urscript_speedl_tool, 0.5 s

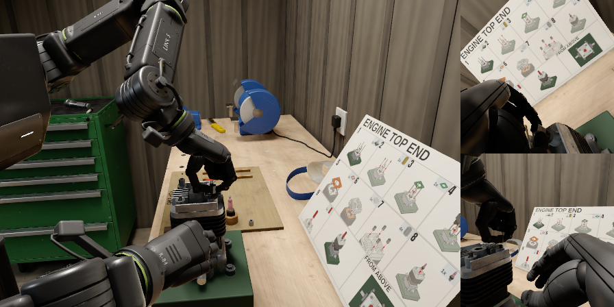R -73 287 399, -4 63 78, 87 -36 34, 11, tips 13 27 105, 18 51 105, 3 51 105, -10 52 102, -23 53 92. L -38 268 521, 0 100 0, -98 0 -20, 1, tips 15 -28 90, 16 -46 92, 5 -37 55, -8 -35 49, -18 -35 44. Base. Camera 462, -1 35 94, 100 4 0

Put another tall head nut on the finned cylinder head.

speedl(in_tool([0.000, 0.000, 0.000, 0.00, 0.00, 0.00]), a=5) # right
rq_move(221) # right
set_thumb([0.000, 0.000, 0.000]) # right
set_index([0.000, 0.000, 0.000]) # right
set_middle([0.000, 0.000, 0.000]) # right
set_ring([0.000, 0.000, 0.000]) # right
set_little([0.000, 0.000, 0.000]) # right
speedl(in_tool([-0.002, 0.001, 0.011, 0.00, 0.00, 0.00]), a=5) # left
rq_move(255) # left
set_thumb([0.001, 0.001, 0.003]) # left
set_index([0.000, 0.000, 0.000]) # left
set_middle([0.000, 0.000, 0.000]) # left
set_ring([0.000, 0.000, 0.000]) # left
set_little([0.000, 0.000, 0.000]) # left
set_base([0.000, 0.000, 0.000])
